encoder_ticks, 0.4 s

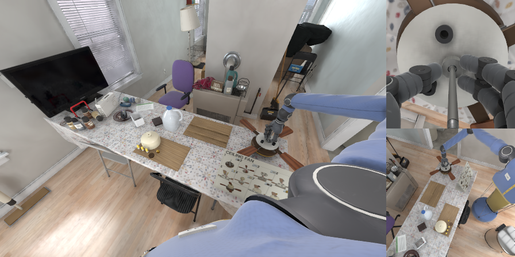R joints 61 86 -90 82 -62 1 112, 512 -860 885, -1 1 -100, 91 -42 -1, 21, tips 0 -23 176, 15 21 177, -15 21 177. Torso joints 883. Base. Head -23 46. Camera 128 -43 1700, 64 -27 -72, -39 -92 -1
2747,3022,1027,2986,1342,2064,3326,21,0,-23,176,15,21,177,-15,21,177,883,0,0,2048,1788,2569

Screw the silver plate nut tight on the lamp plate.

2743,3020,1033,2984,1338,2061,2897,23,0,-23,177,15,22,178,-15,22,178,883,0,0,2048,1789,2569
